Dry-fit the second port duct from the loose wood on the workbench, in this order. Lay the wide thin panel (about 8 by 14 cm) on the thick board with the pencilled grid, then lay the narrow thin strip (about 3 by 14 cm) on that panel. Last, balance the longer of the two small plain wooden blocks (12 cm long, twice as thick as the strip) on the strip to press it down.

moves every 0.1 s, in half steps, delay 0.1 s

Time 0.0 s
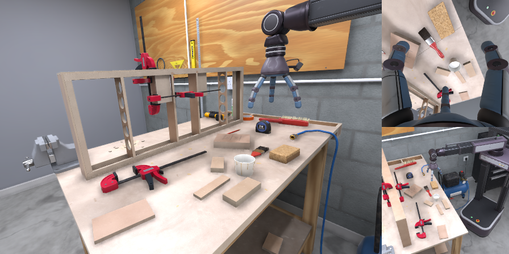C515 R570525409500600500466500406142t500418647i571541647m429541647e585464390

hold
R499500498502500501500t500506500i495497500m505497500
R497500497505502505500t500512500i490494500m510494500
R493498489513504511500t500511500i490494500m510494500
R490496484519506518500t500509499i491495499m509495499
R479490474529508525500t500506500i497498500m503498500
R465480468536512534500t500505500i496498500m504498500
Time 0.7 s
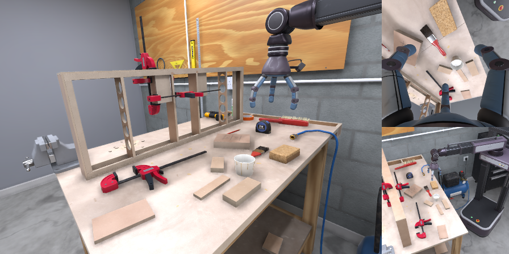C515 R569525408494600507464504407120t500431647i559534647m441534647e588464384

R439464458543512545500t500497501i495497501m505497501
R417446449545510554500t500506502i483490501m517490501
R399432444542506557500t500501500i499500500m501500500
R390426442535502557500t500506500i495497500m505497500
R384428441526500553500t500499499i507504499m493504499
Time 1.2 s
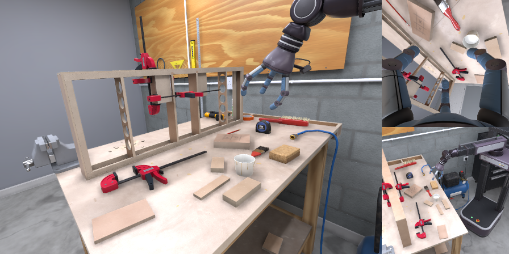C515 R553516399463585538452518414099t500437648i548527648m452527648e593464358

R381432440519498549500t500499499i505503499m495503499
R379438439512496545500
R378442435506494540500
R377450431503492534500
R378458426498492532500
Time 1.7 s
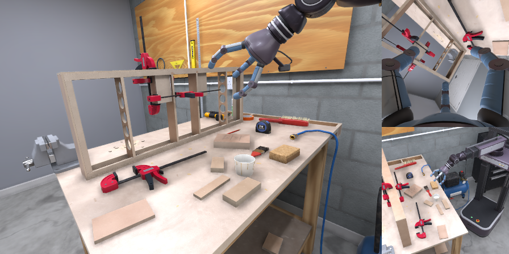C515 R525500386436559548447512416110t500436647i554531647m446531647e585464341

R377468423492490527500
R378476420489490521500
R377486416486490518500
R376492414483492515500
R381498415480494511500
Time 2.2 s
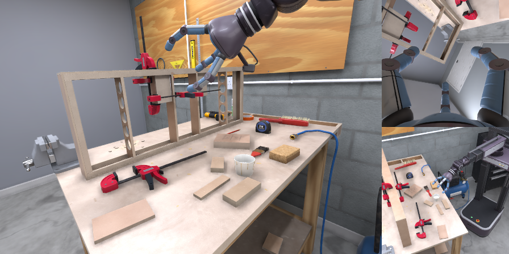C515 R496493368422547541452497412110t500436647i554532647m446531647e566464331

R388500420478494510500
R401500429480496509500
R414500440481498507500
R433500456483500506500
R449500470487500505500
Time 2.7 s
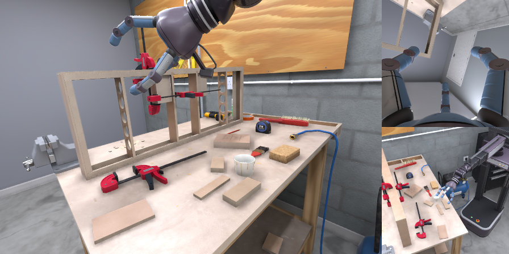C515 R471493350417547531456479413110t500436647i554532647m446531647e546464322

R469498483491500504500
hold
R495500497498500501500
hold
hold
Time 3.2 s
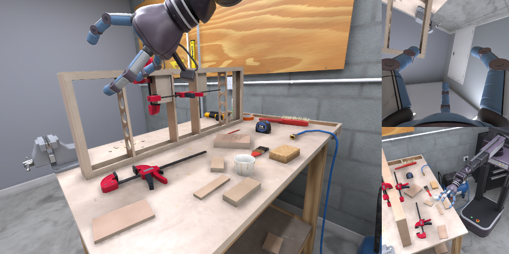C515 R464492345416546528456472415110t500436647i554532647m446531647e539464320

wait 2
R500506500e500506500
R500518500e500518500
R500532500e500534500
R500546500e500544500
R500558500e498550501
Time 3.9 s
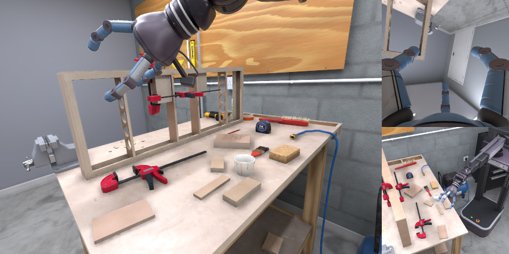C515 R464496345416547528456472415110t500436647i554532647m446531647e539467320

R500564500e496552501
R500564500e496552501
R500562500e498552501
R500558500e500552500
R500558500e500552500
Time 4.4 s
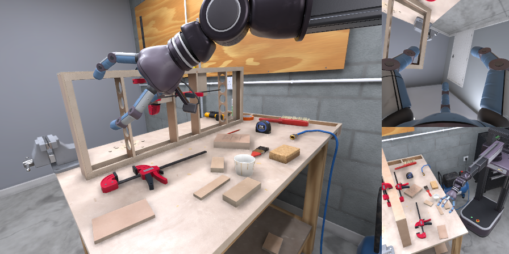C515 R464510345417548528455472415110t500436647i554532647m446531647e539479320

R500558500e500552500
R500560500e500552500
R500556500e500552500
R500558500e500552500
R500556500e500552500
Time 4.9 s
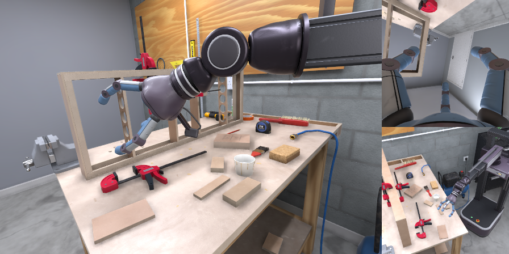C515 R464522345417548528456472415110t500436647i554532647m446531647e539491320

R500560500e498552501
R500558500e500552500
R500554500e500552500
R500544500e504552499
R500530500e504536499
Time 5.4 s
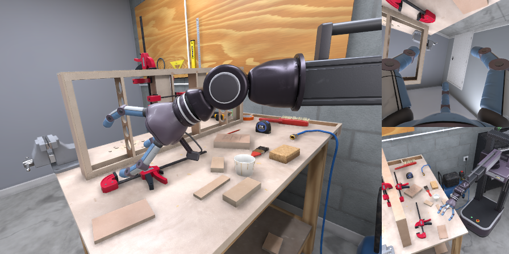C515 R464534345417548528456472415110t500436647i554532647m446531647e539504320

hold
hold
hold
hold
R500502500
R496508501497502497500
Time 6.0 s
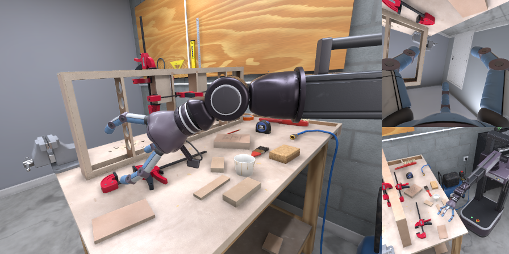C515 R464537345416547528456472415110t500436647i554532647m446531647e539508320

R491520504494502491500
R481542507484504479500
R473562509477506469500
R470582510470512456500
R470590510468514448500
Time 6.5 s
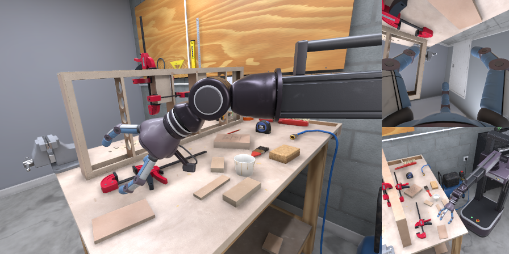C515 R461546346424561525449470419110t500436647i554532647m446532647e533508323

R475590508466518443500
R483580506466518441500
R490570503467520438500
R496556501470522440500
R502540499472522441500
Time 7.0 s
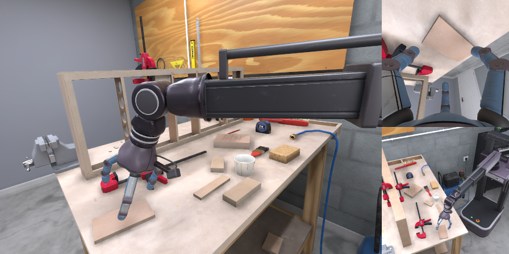C515 R457565348463592513426479435110t500436647i554532647m446532647e507508331

R504526499478520446500
R506514498483514457500
R504506499488510468500
R504502499494506483500
R502500499498504492500
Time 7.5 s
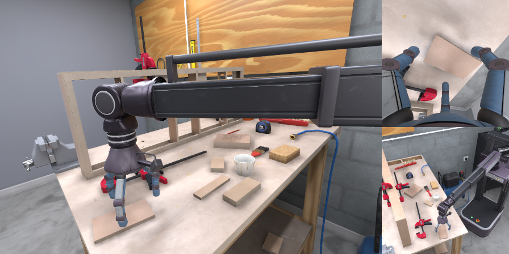C515 R459570347498600500415499448110t500436647i554532647m445532647e485508338

hold
hold
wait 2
R500510500e499510502
R500526500e499526502
R500542500e499542502
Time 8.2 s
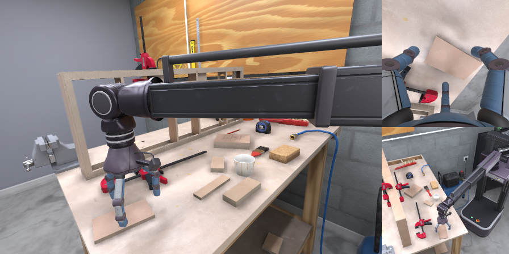C515 R459570347500600500414500449110t500436647i554532647m445532647e483509339

R498546501e498546501
R500536500e498536501
hold
hold
R498502501
